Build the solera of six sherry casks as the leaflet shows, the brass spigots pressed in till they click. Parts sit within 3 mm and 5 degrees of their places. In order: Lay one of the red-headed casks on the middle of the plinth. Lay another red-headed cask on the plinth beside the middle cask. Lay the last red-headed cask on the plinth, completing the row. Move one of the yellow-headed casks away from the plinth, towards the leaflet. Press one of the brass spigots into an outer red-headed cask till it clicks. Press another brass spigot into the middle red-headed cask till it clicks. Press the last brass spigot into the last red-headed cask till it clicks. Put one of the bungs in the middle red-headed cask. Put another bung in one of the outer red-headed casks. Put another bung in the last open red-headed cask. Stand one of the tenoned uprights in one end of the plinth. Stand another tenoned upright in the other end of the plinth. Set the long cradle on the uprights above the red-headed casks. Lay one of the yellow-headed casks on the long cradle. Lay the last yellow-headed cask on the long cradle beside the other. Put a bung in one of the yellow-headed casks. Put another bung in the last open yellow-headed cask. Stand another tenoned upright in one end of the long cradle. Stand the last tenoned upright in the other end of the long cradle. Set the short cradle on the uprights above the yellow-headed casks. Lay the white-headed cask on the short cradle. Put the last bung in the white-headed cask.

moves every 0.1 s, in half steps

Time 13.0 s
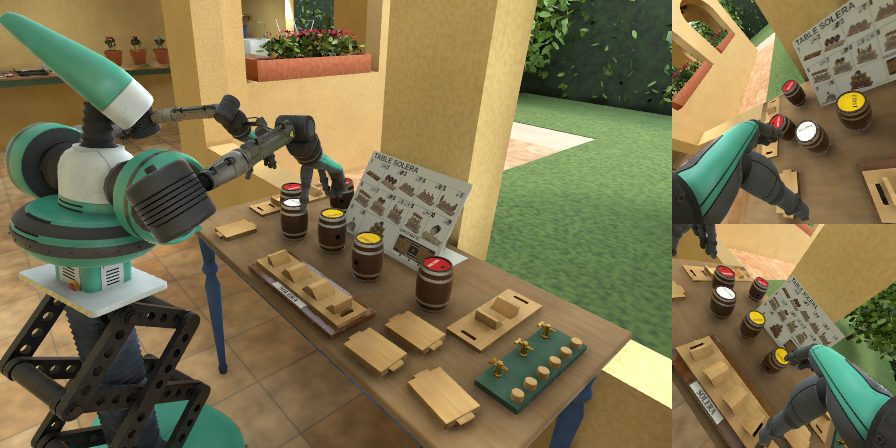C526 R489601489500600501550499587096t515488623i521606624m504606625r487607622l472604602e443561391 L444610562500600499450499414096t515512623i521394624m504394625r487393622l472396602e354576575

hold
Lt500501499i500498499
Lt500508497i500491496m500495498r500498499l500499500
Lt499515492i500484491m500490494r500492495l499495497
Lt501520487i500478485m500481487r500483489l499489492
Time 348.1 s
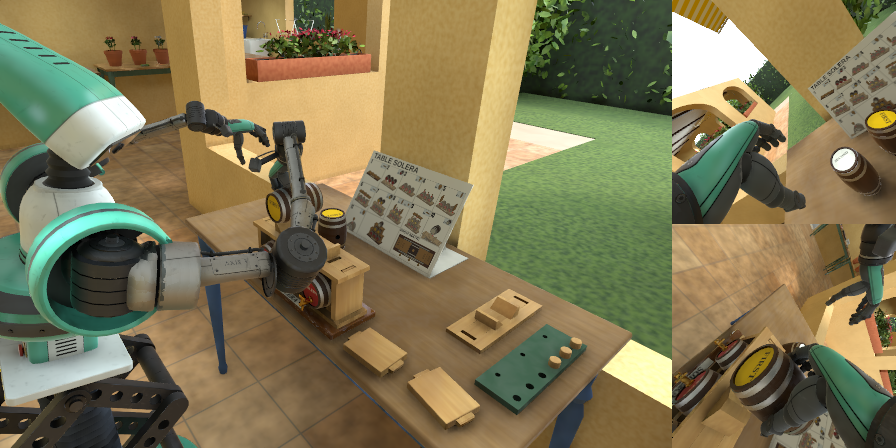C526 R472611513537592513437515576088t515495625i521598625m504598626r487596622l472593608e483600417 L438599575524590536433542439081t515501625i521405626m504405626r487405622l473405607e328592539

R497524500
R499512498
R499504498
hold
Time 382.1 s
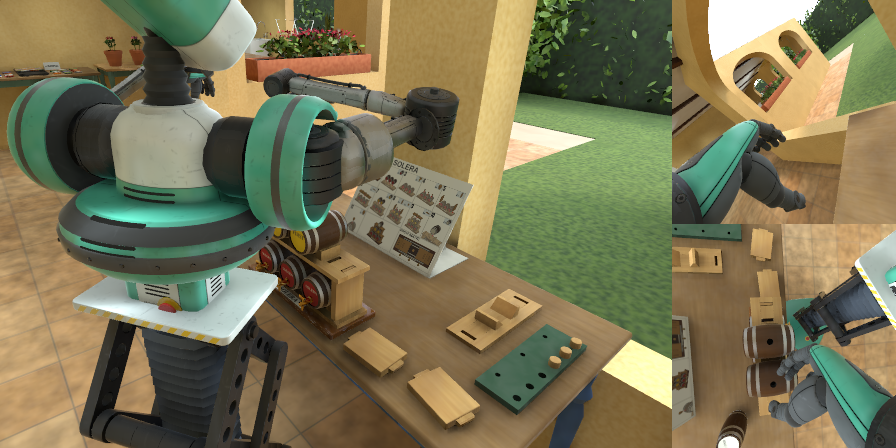C526 R477587505508571570496570429038t515520625i524573626m506574625r490540566l479539559e543545453 L402563580500590543479542412081t515501625i521405626m504405626r487405622l473405607e340570488

R505490540515570542500e511578488
R518496540512578545500e513582481
R532500541509584545500e511584475
R548506541506590547500e507586468
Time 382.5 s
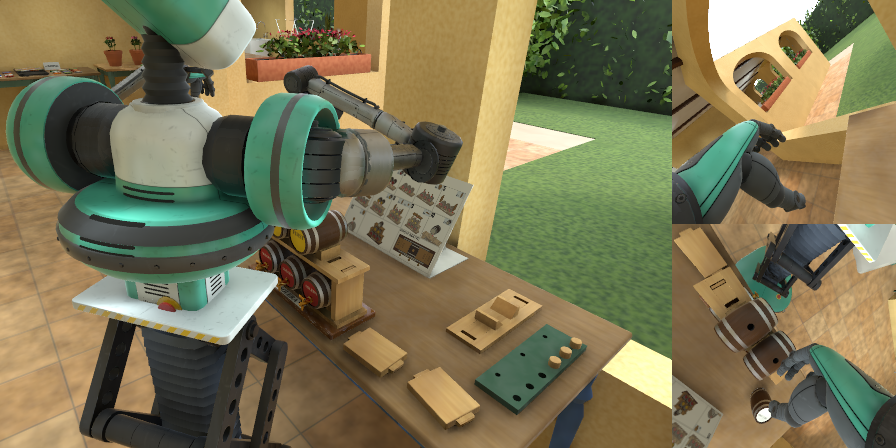C526 R481586514524570567439565454038t515520625i524573626m506574625r490540566l479539559e545562450 L402563580500590543479542412081t515501625i521405626m504405626r487405622l473405607e340570488

R562514536502596548500e506586461
R578524531496600548500e505582454
R594534525493604548500e504580446
R608542519492608546500e502574438
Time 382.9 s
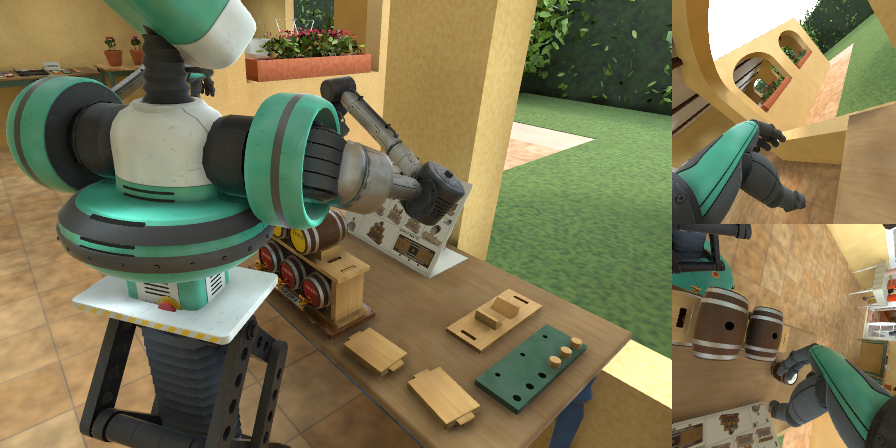C526 R497590520536583543407535511038t515520625i524573626m506574625r490540566l479539559e546579441 L402563580500590544479542412081t515501625i521405626m504405626r487405622l473405607e340570488

R620554506491610545500e500570432
R631562494488612542500e499564428
R638572480487612540500e498558423
R646576465486612536500e495548420
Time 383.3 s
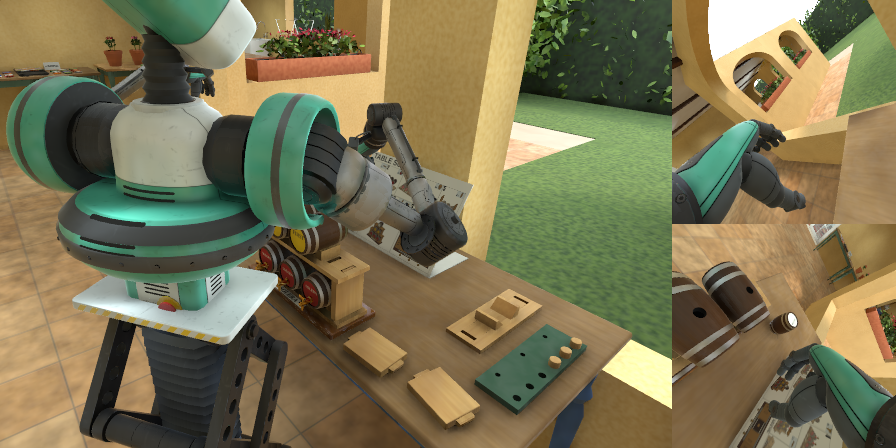C526 R524604518526596508436511576038t515520625i524573626m506574625r490540566l479539559e546593426 L402563580500590543479542412081t515501625i521405626m504405626r487405622l473405607e340570488

R652578450486610530500e495540417
R653576433488610526500e495532417
R651574419490608519500e494526416
R649568407492604515500
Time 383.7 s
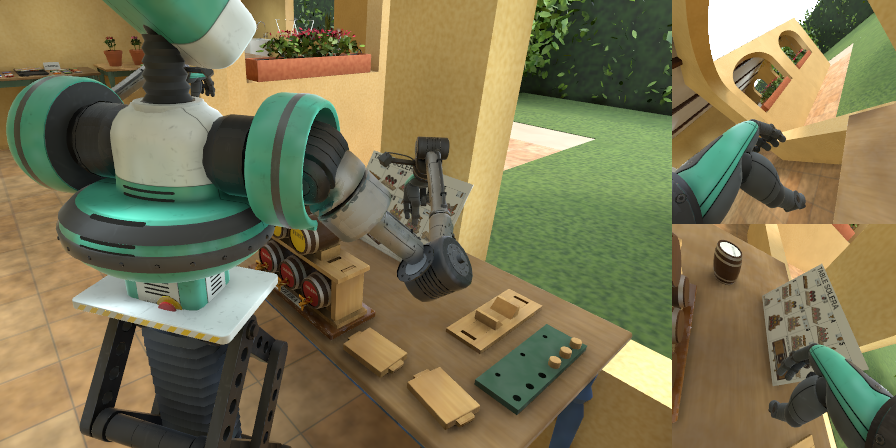C526 R555620504501599488507512599038t515520625i524573626m506574625r490540566l479539559e544600408 L402563580500590543479542412081t515501625i521405626m504405626r487405622l473405607e340570488

R645562395492600509500
R640554387494596505500
R632542380496590501500e494498429
R622532378496582495500e497492432
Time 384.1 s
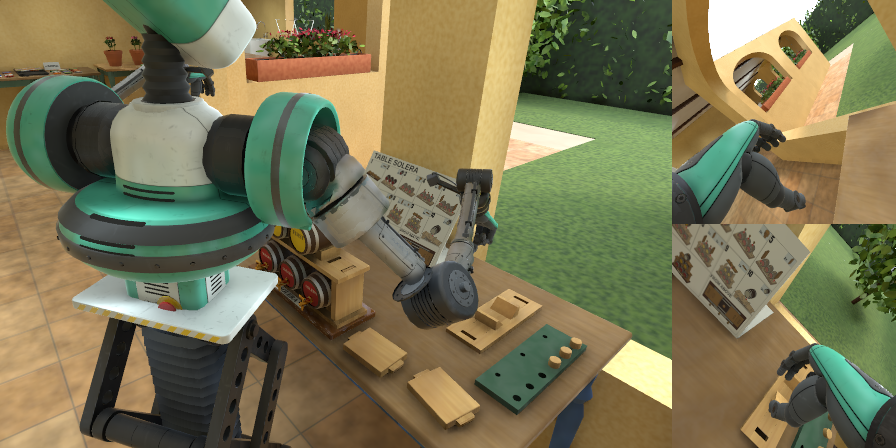C526 R584632481485598489568518571038t515520625i524573626m506574625r490540566l479539559e542601392 L402563580500590543479542412081t515501625i521405626m504405626r487405622l473405607e340570487

R612520379498576491500e498488436
R601510380498570488500e496486443
R590502387500562487500e496484449
R578496397500554487500e497484456
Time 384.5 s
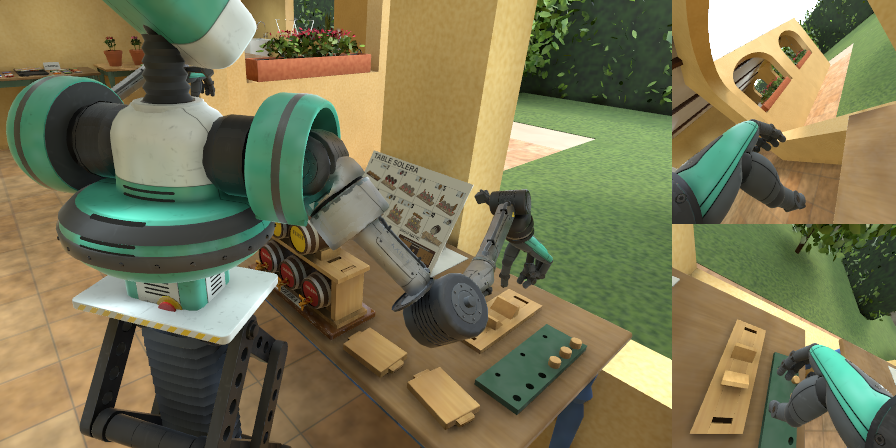C526 R606635456488599497595513528038t515520625i524573626m506574625r490540566l479539559e541598380 L402563580500590544479542412081t515501625i521405626m504405626r487405622l473405607e340570488

R567492406501546486500e497484463
R556488418501540486500e498484467
R547486431500532487500e499486474
R536488446499526490500e500488482
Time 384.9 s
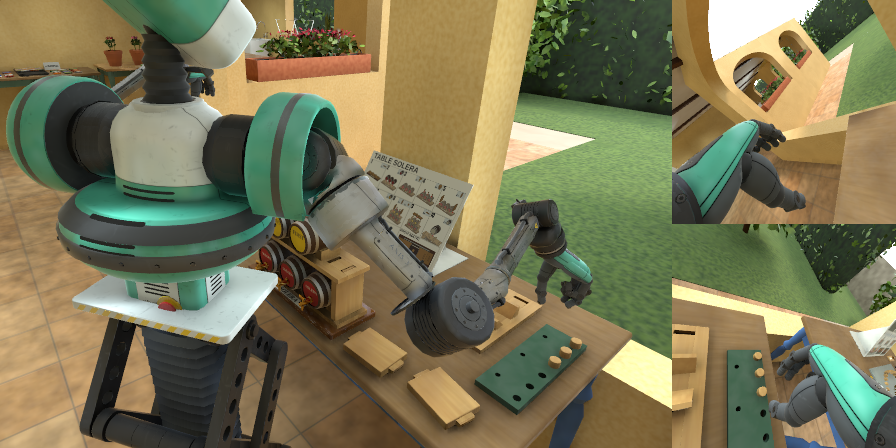C526 R618633438496600500600504499038t515520625i524573626m506574625r490540566l479539559e541595373 L402563580500590543479542412081t515501625i521405626m504405626r487405622l473405607e340570488

R526488460501520492500e501490486
R516492473500512494500
R507496486
hold
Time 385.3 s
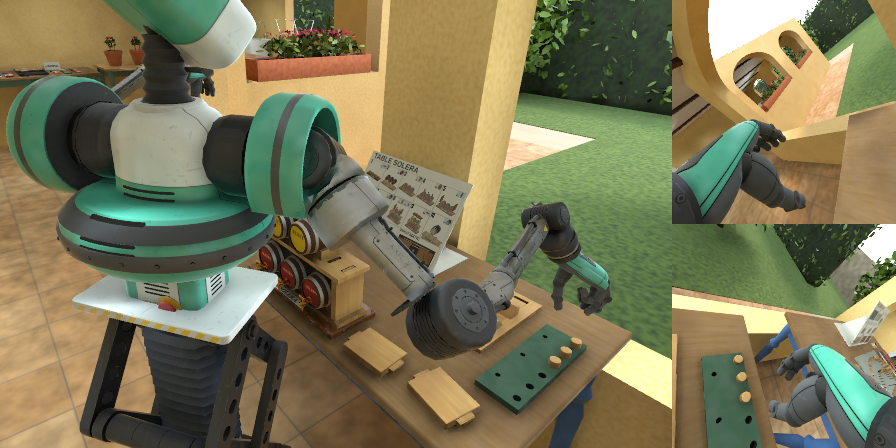C526 R622631431500600501599500489038t515520625i524573626m506574625r490540566l479539559e540594370 L402563580500590543479542412081t515501625i521405626m504405626r487405622l473405607e340570488

hold
hold
hold
R500500500500502500500
R500500503
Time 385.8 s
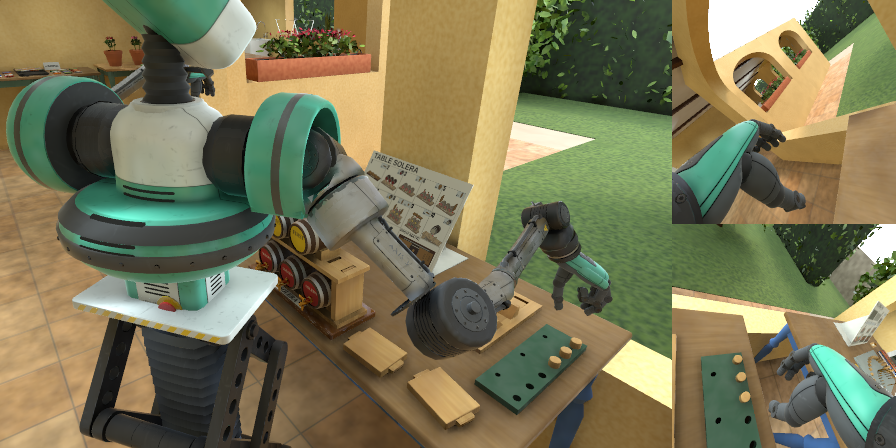C526 R622631431500600501599500488038t515520625i524573626m506574625r490540566l479539559e540594371 L402563580500590543479542412081t515501625i521405626m504405626r487405622l473405607e340570488

R500500503500500500500
R500500500
hold
hold
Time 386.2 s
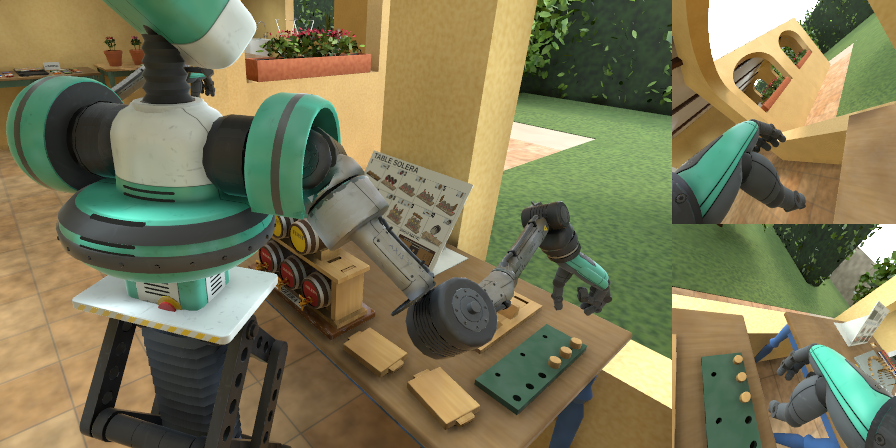C526 R622631432500600501599500488038t515520625i524573626m506574625r490540566l479539559e541594371 L402563580500590543479542412081t515501625i521405626m504405626r487405622l473405607e340570488

R508510506
R517522514
R532538525
R543552535
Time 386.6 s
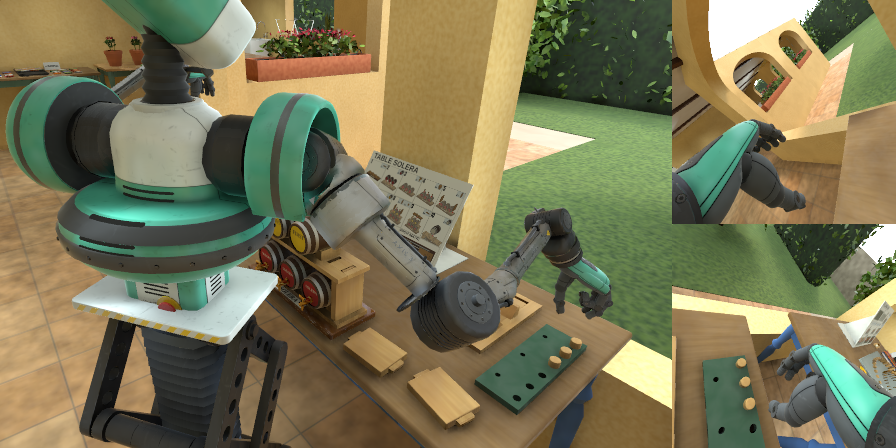C526 R627637435500600501599500488038t515520625i524573626m506574625r490540566l479539559e543594374 L402563580500590544479542412081t515501625i521405626m504405626r487405622l473405607e340570488

R552562543
R556566544500502497500
R555568543
R549566539
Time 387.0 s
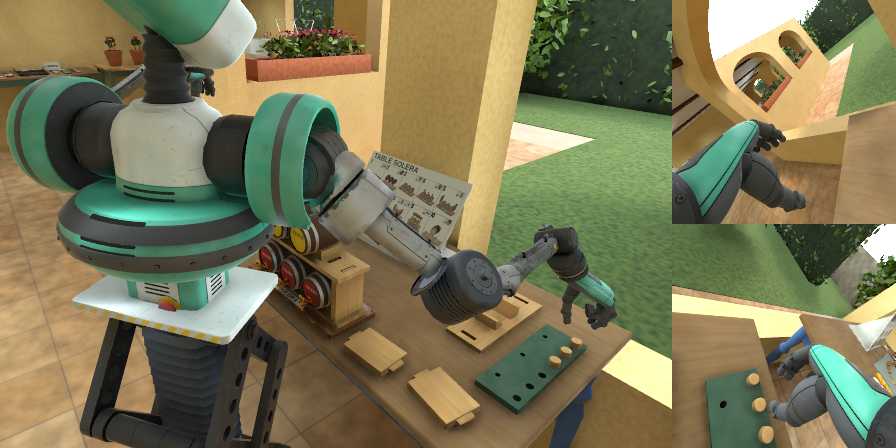C526 R638651444500600500599500488038t515520625i524573626m506574625r490540566l479539559e549593389 L402563580500590544479542412081t515501625i521405626m504405626r487405622l473405607e340570488

R536560530
R524552522
R512538511
R503526503
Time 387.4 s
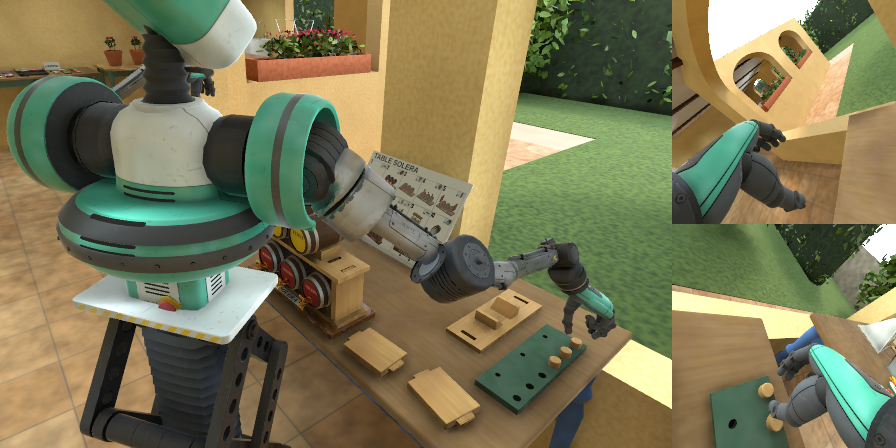C526 R643661448500600501599500488038t515520625i524573626m506574625r490540566l479539559e550594402 L402563580500590543479542412081t515501625i521405626m504405626r487405622l473405607e340570488

R500514500
R500506500502500499500
hold
hold
hold
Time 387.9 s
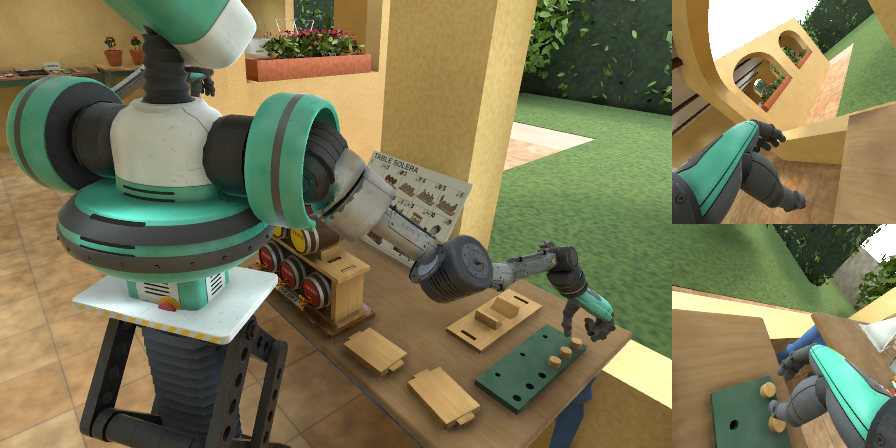C526 R643662448501600501599499488038t515520625i524573626m506574625r490540566l479539559e549594402 L402563580500590543479542412081t515501625i521405626m504405626r487405622l473405607e340570488

R500504503
R500510506
R501520507
R502526509500498500500
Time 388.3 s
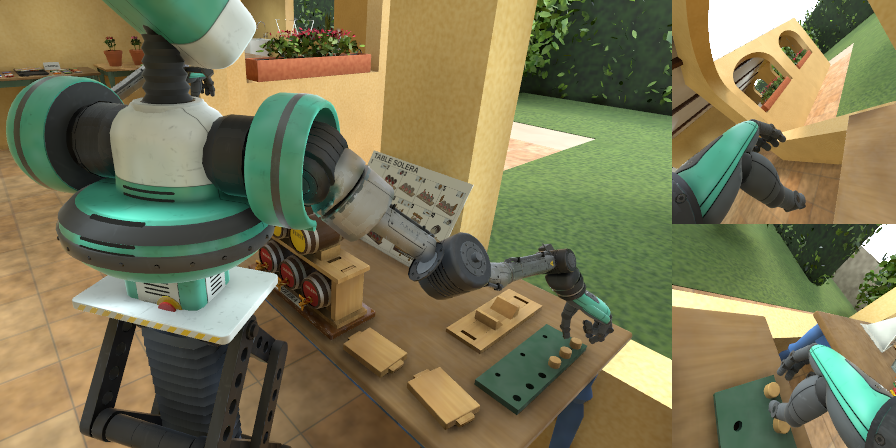C526 R643665449500600501599500488038t515520625i524573626m506574625r490540566l479539559e549594405 L402563580500590544479542412081t515501625i521405626m504405626r487405622l473405607e340570488

R500526506
R500522503
R500516500
R500508500
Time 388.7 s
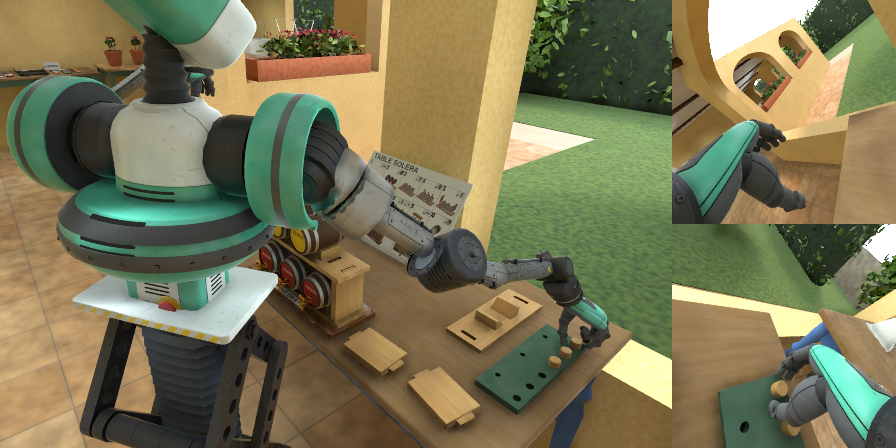C526 R643669450500600501599500489038t515520625i524573626m506574625r490540566l479539559e549594409 L402563580500590543479542412081t515501625i521405626m504405626r487405622l473405607e340570488

hold
hold
Rt500504499i500496499m500498500
Rt500506499i500494499m500495500
Rt500506500i500494500
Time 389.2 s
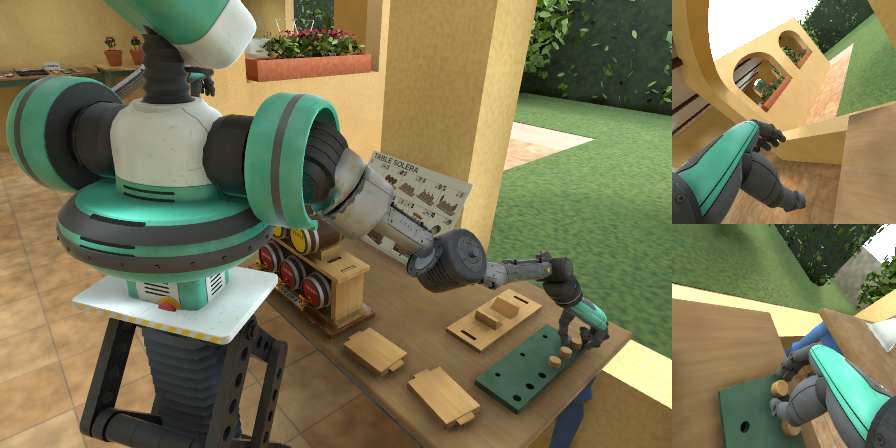C526 R643669450501600501599500489030t515524624i524568625m506571625r490540566l479539559e549594409 L402563580500590543479542412081t515501625i521405626m504405626r487405622l473405607e340570488

Ri500496500m500495500
Rt500503500i500496500m500495500
Rt500504500i500495500m500495500
Rt500505500m500495500
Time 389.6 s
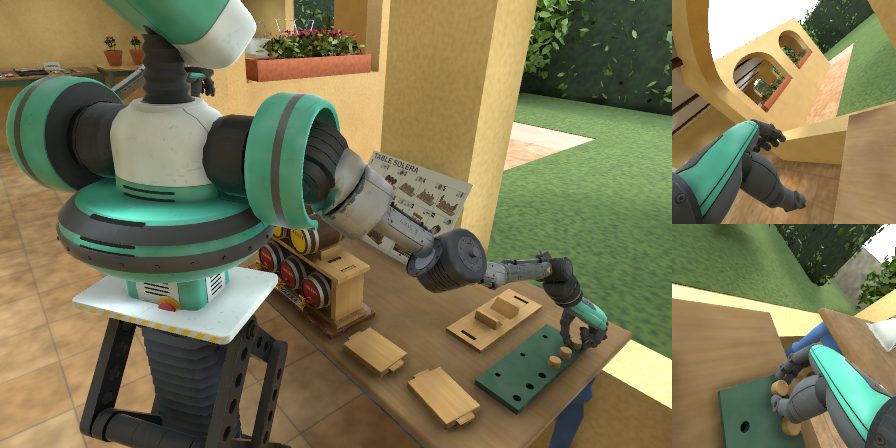C526 R643669450501600501599500489020t515528624i524563625m506565625r490540566l479539559e549594409 L402563580500590543479542412081t515501625i521405626m504405626r487405622l473405607e340570488

Ri500496500m500495500
Rt500499500m500495500
R500500500t500503499m500499499
Rt500509497i499497499m500498498r500500498l500501499
Rt501514496i499496499m500497498r500500497l501500497
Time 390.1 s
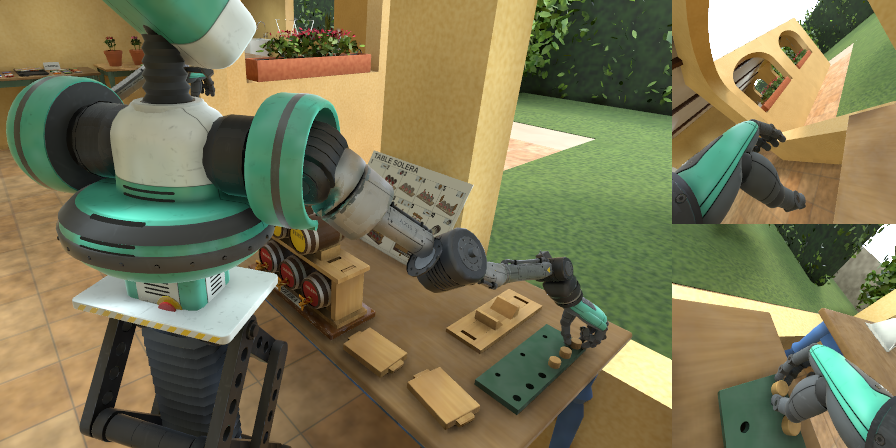C526 R643669450501600501599500489017t515530624i524561625m506563625r490540565l478539559e549594409 L402563580500590543479542412081t515501625i521405626m504405626r487405622l473405607e340570488

Rl501501497
Ri499494498m500495498r500500497
Rt501510498r500500497l501501498
Rm500494498l500500498
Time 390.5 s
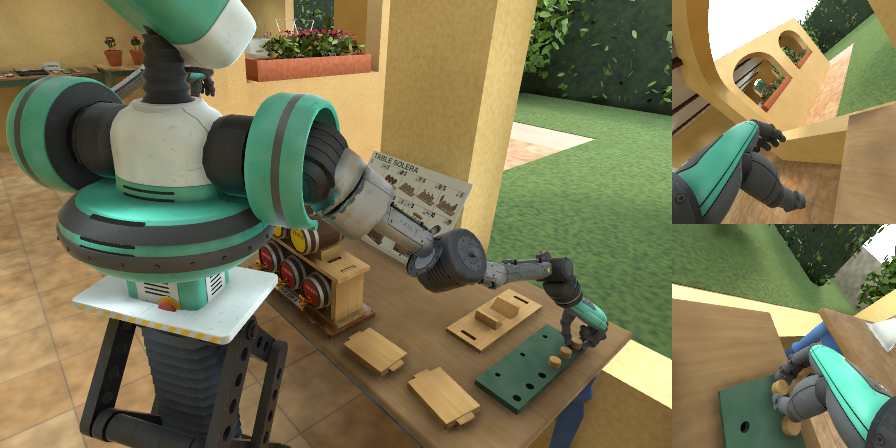C526 R643669450501600501599500489016t515531624i524561625m506563625r490540561l479540555e549594409 L402563580500590543479542412081t515501625i521405626m504405626r487405622l473405607e340570488

Rr500500497l500500498
hold
R500496500t501511497r500501497l500501498
R500490500
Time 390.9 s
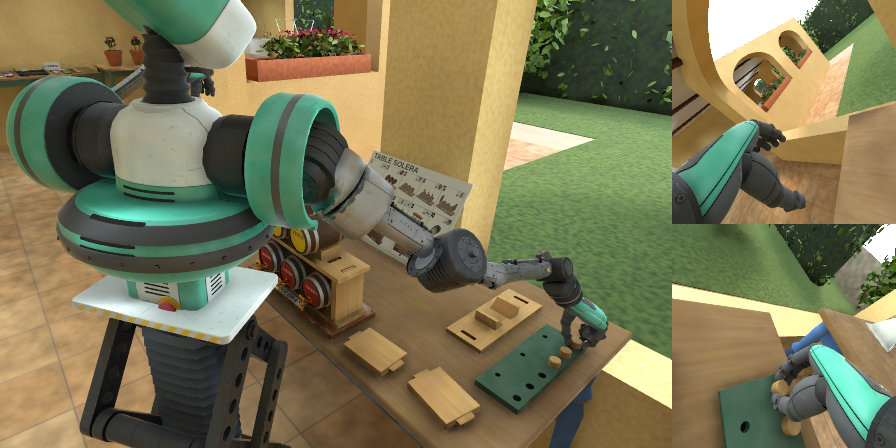C526 R643669450501600501599500489016t515530624i524561625m506563625r490540558l478540553e549594409 L402563580500590543479542412081t515501625i521405626m504405626r487405622l473405607e340570488

R502482499
R500474500m500495498r500501499l500501498
R500466500
R499460498
